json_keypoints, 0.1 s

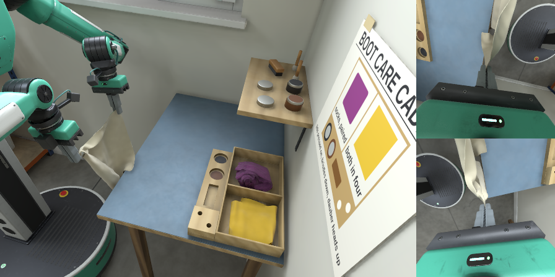R 419 -62 211, 17 7 -98, 98 1 17, 2. L 418 178 212, 17 -10 -98, -99 -1 -17, 2. Base. Camera 860 -443 731, -13 74 -66, 97 24 7
{"right": {"points": [398.2, -70.5, 328.9, 408.2, -62.0, 209.1, 429.7, -61.9, 212.9]}, "left": {"points": [397.0, 189.5, 329.6, 406.8, 177.4, 210.1, 428.3, 177.6, 213.8]}, "base": [0.0, 0.0, 0.000]}

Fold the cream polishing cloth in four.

{"right": {"points": [394.0, -71.2, 332.2, 404.9, -62.7, 212.6, 424.6, -62.6, 216.0]}, "left": {"points": [391.6, 190.6, 332.7, 402.3, 178.4, 213.4, 422.1, 178.6, 216.9]}, "base": [-0.2, 0.0, 0.000]}
